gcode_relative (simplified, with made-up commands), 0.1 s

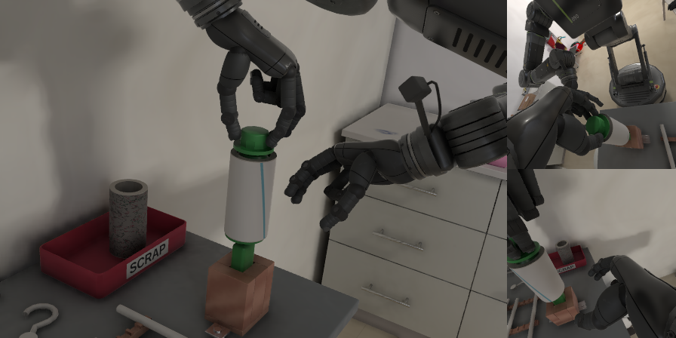R 472 8 856, 35 59 -72, 86 -51 0, 69, tips 15 4 125, 24 88 125, 6 89 126, -10 40 66, -22 39 59. L 517 90 965, 0 0 -100, 86 51 0, 29, tips 15 -23 124, 24 -66 126, 6 -67 126, -10 -40 66, -21 -39 60. Base. Camera 163 641 1188, 50 -78 -38, -82 -57 10

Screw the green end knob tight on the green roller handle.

T1 G91 G1 X0.0 Y0.0 Z0.0 A0.0 B0.0 C0.0 S69.4
T2 G91 G1 X0.0 Y0.0 Z0.0 A0.0 B0.1 C-1.4 S11.5
T2 M100 (thumb) 0.4 -4.4 -1.7
T2 M100 (index) -0.2 2.1 -0.8
T2 M100 (middle) 0.0 2.5 -0.9
